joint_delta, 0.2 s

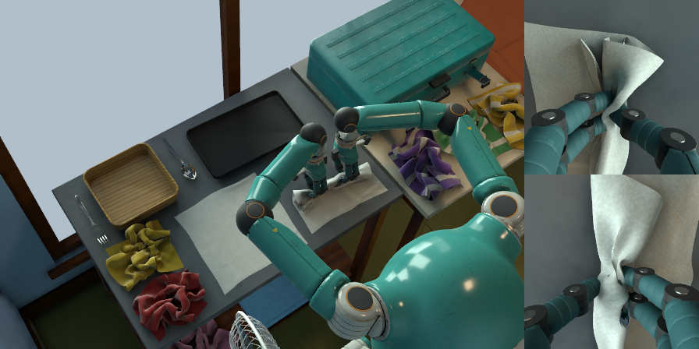R joints 107 47 -67 91 95 -97 -111, 503 -76 806, -17 1 -98, -98 2 17, 8, tips 0 -18 146, 12 9 147, -12 5 146. L joints 114 42 -75 86 -81 92 68, 506 34 810, -17 0 -99, 99 -1 -17, 0, tips 0 6 146, 12 -6 148, -12 -6 147. Torso joints 348. Base. Camera -211 707 2466, 43 -29 -85, -53 -85 2

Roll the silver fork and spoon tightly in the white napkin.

R500500500499501500498492t500512496i500490496m500492496 L498499498500498499500501t500493497i500508497m500507497 B500500500
